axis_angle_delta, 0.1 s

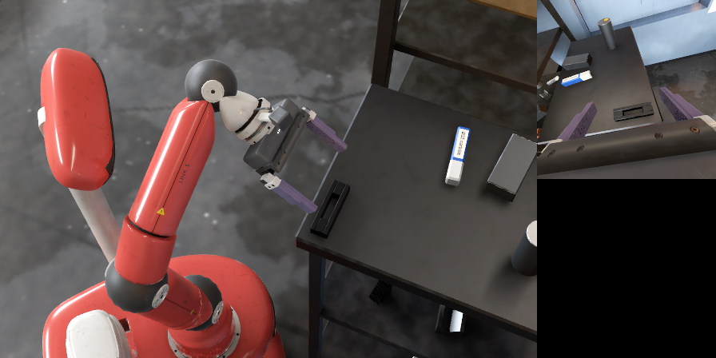R 312 -71 1007, 57 -57 -59, -71 -71 0, 110. Camera 66 -629 2023, 14 49 -86, 94 -34 -4

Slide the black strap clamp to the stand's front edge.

position: -0.9 0.9 0.6; rotation: -0.56 -0.83 0.03 1.2
